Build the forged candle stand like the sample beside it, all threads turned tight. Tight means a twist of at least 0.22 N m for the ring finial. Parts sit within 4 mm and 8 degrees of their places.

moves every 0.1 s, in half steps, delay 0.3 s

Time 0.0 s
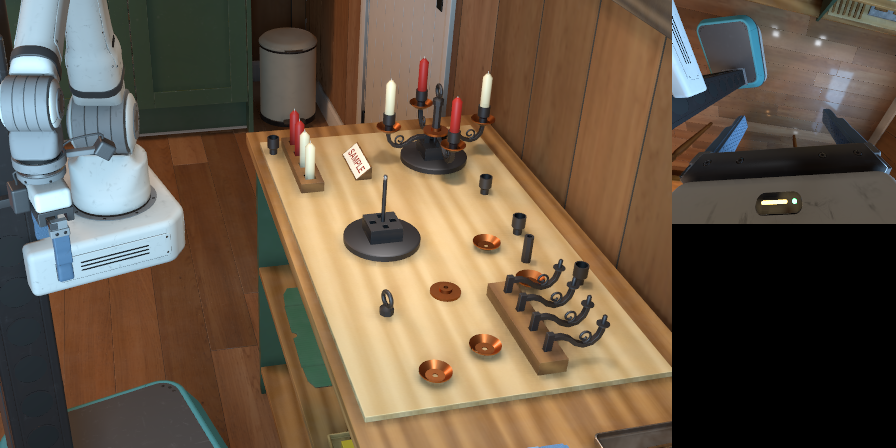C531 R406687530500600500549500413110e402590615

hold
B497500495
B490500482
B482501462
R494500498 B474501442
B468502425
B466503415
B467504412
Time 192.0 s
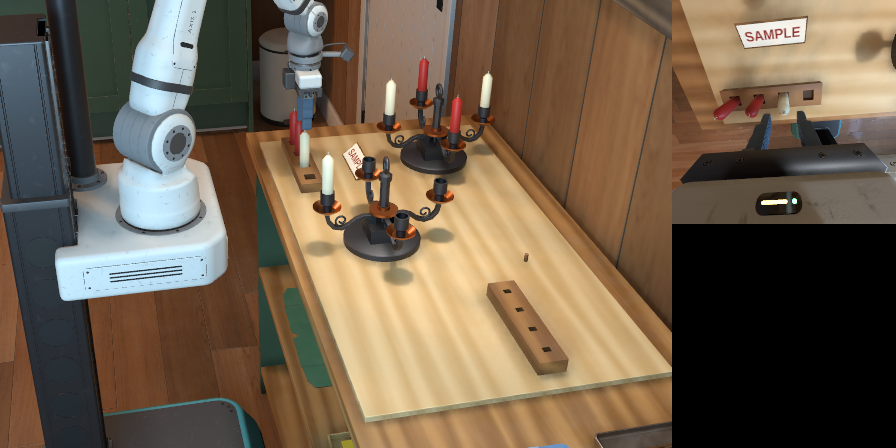C531 R490718709500600500524500403036e449593658

R500536500
R500542500
R500546500
R500544500
R499540498
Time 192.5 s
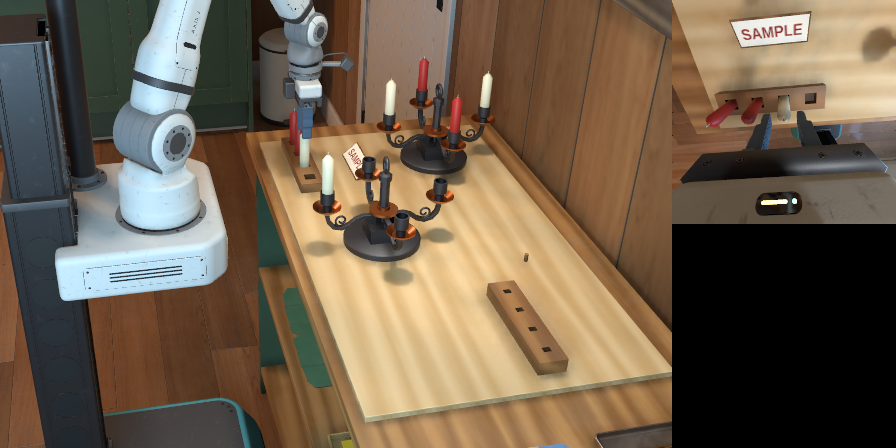C531 R490726709500600500524500403036e452596663

R499530498
R500520500500500500480
R500512500
R500506500
hold
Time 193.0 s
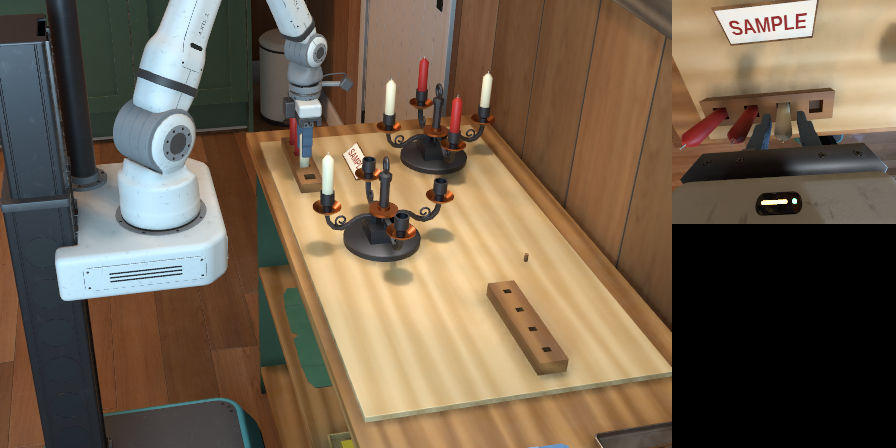C531 R490735709500600500524500403036e457600668

hold
hold
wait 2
R500482500
R502460499
R508436491
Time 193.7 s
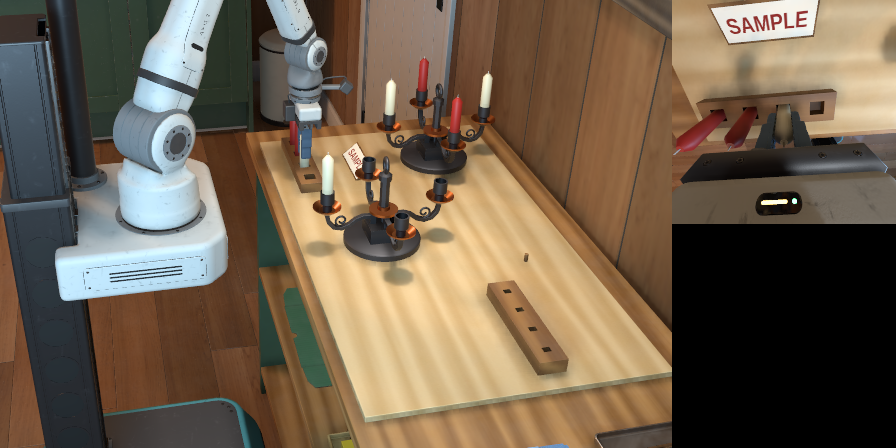C531 R490736709500600500524500403020e457600669

R518420482
R539418463
R561424444
R578436431
R582448426
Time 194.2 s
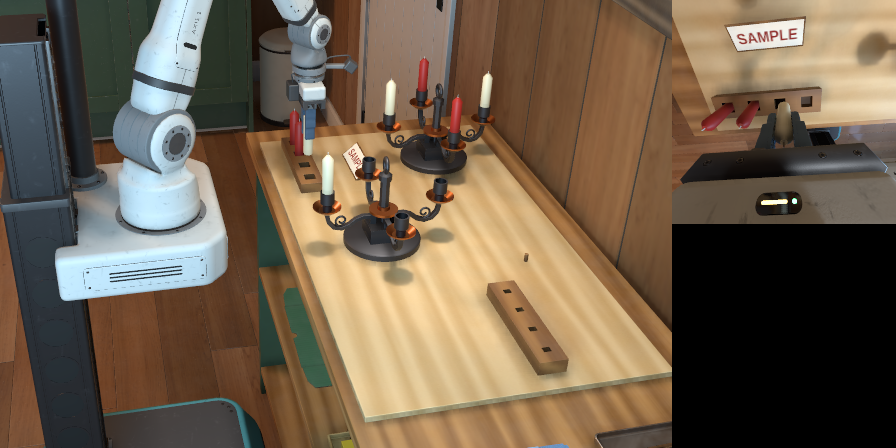C531 R494719705500600501524500403020e451594657

R586458423
R587466420
R589472419
R591478419
R590482417
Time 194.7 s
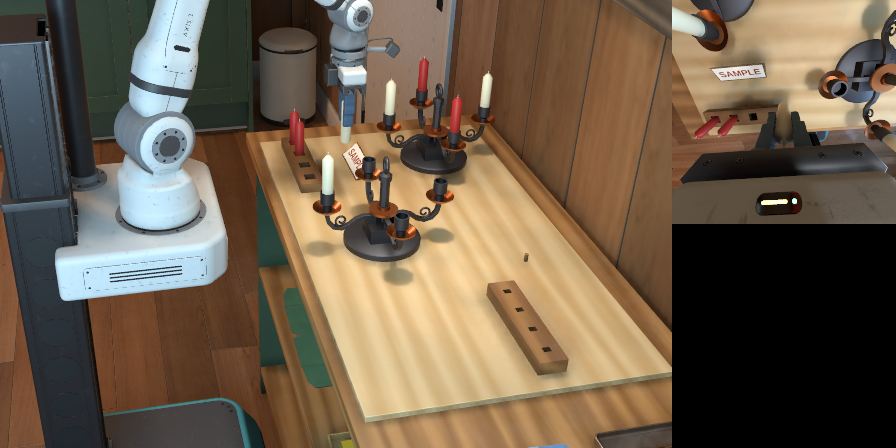C531 R514706688500600501524501403020e452592647

R592486416
R592490416
R591494419
R582500426
R572506435
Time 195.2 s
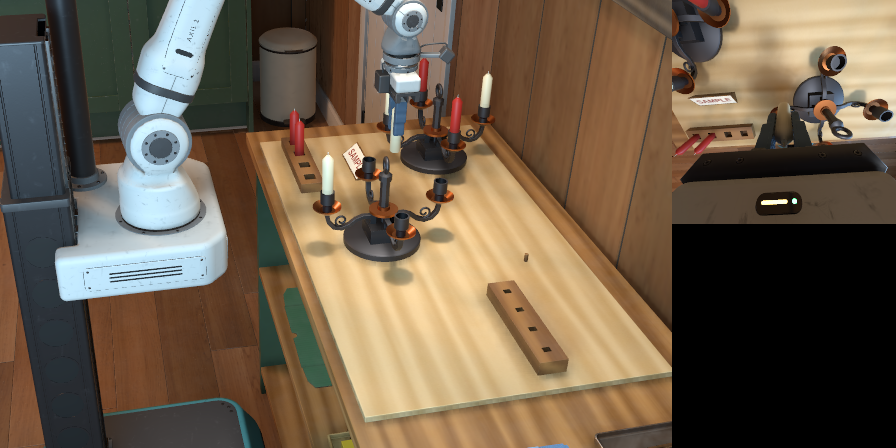C531 R540700663499600500524501403020e464595640

R553512453
R533514469
R515510487
R503506497
R500504500
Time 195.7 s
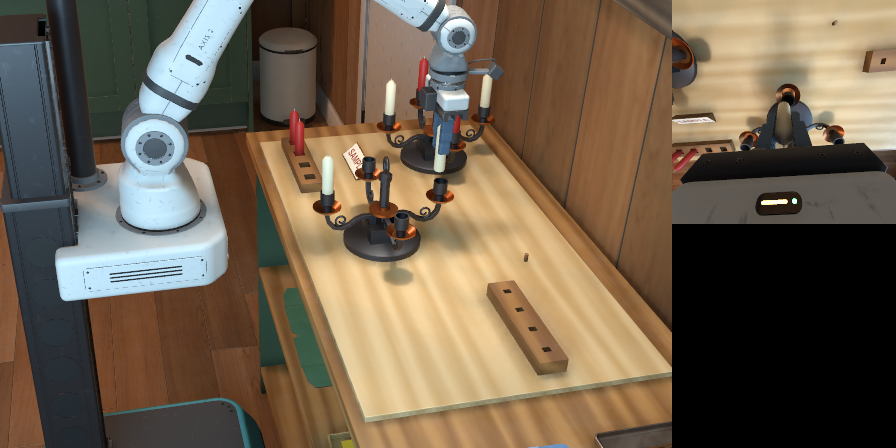C531 R556701649499600500524500403020e474599636

hold
hold
R498500501
hold
hold
hold
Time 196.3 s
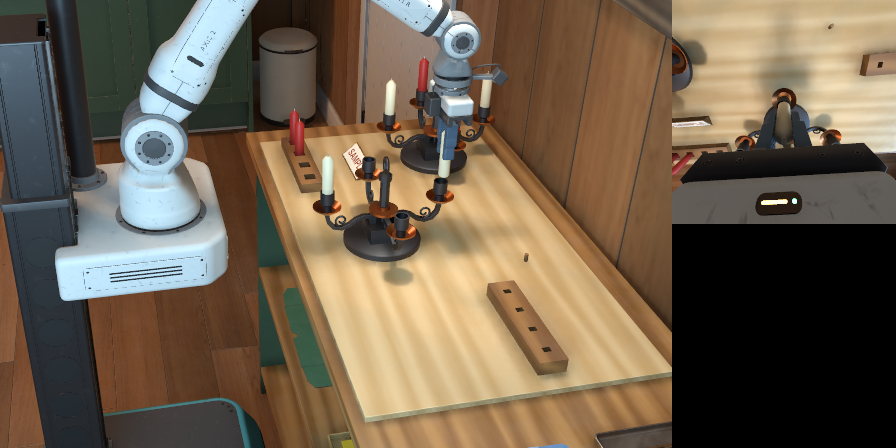C531 R557703648500600500524500403020e476600636

R500502500
R498506501501500502500
R496510499499500504500
R496510499
R496508499499500502500
R498506501
R500506500
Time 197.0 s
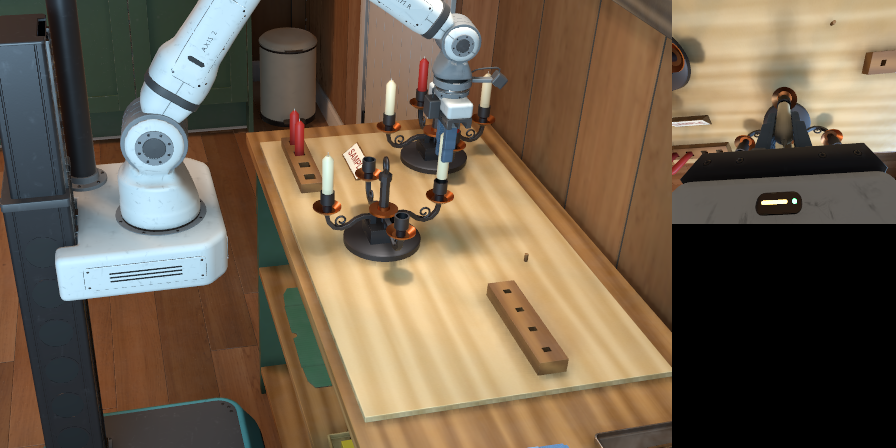C531 R556704648498600500524500403020e477601636

R500506500
R499506498
R500508500
R500510500
R498510501
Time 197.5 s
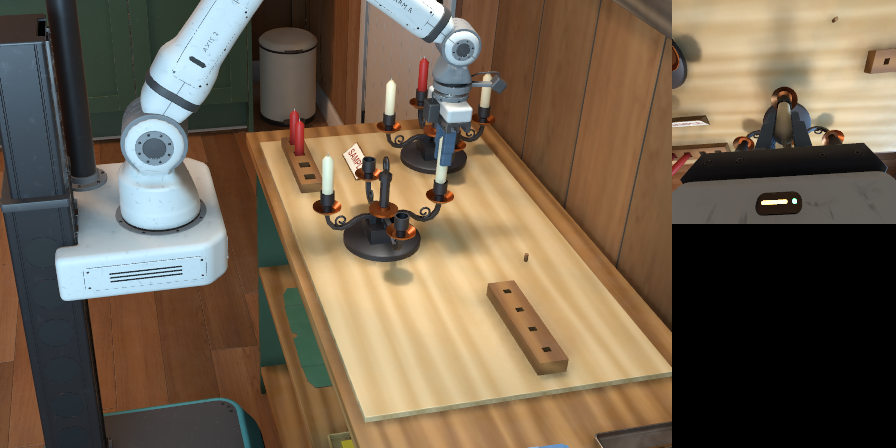C531 R556706648497600499524500403020e478602636

R498510501
R498510501
R500512500
R499510498
R499508498
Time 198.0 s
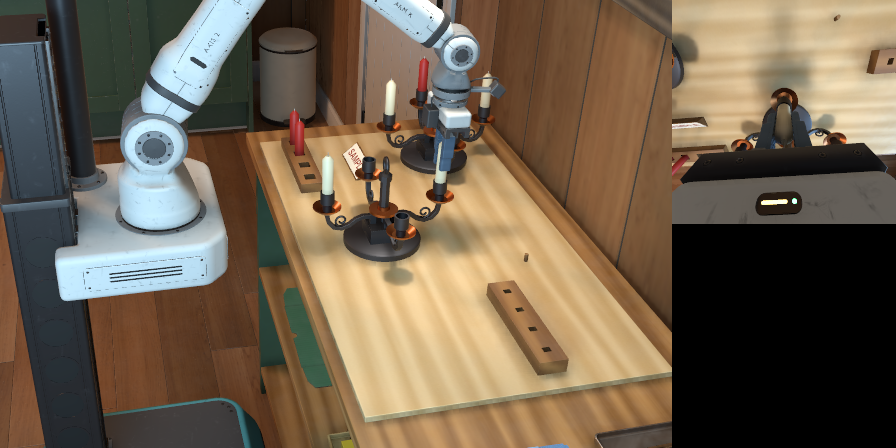C531 R556709648497600499524500403020e479602637

R498504499
hold
R496500499
hold
R496500499
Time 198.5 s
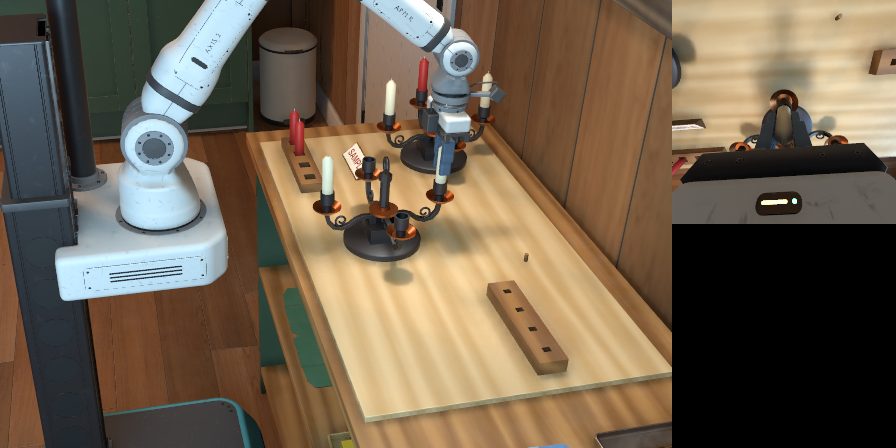C531 R556711648498600499524500403020e480603637

hold
hold
R496500499501500502511
hold
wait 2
R502490501
